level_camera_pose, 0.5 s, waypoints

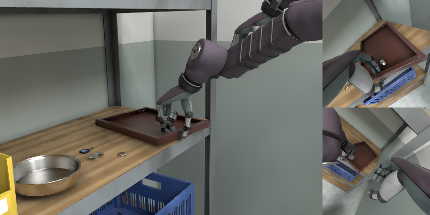R 255 136 1020, 0 100 0, -84 0 54, 29, tips 15 20 139, 21 64 140, 4 64 140, -12 66 136, -27 68 121. L 39 320 947, 1 100 -1, 79 -2 -61, 28, tips 15 -21 139, 23 -63 141, 6 -63 140, -9 -32 70, -22 -31 63. Camera 341, -1 25 97, 100 2 0
R564534505500600500416500554029t500500500i500500500m500500500r500500500l500500500 L510580487501600499579498439028t500500500i500500500m500500500r500500500l500500500

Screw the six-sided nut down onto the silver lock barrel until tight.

R564534505500600500416500554030t500499500 L509574487500600500579499439031t500502501i500498500m501498501r500500499
